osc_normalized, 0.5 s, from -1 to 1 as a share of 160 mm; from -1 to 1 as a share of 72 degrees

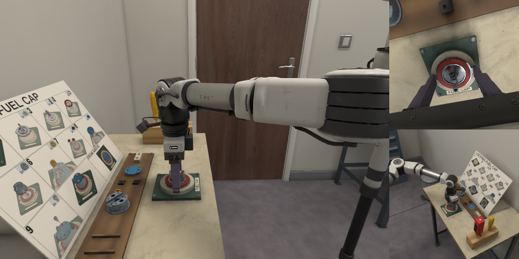R 765 29 42, -1 1 -100, 8 -100 -1, 73. Camera 681 565 385, 6 -93 -37, -100 -6 -1

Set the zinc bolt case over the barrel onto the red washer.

[0.211, 0.162, 0.241, -0.001, -0.002, -0.053, -0.08]
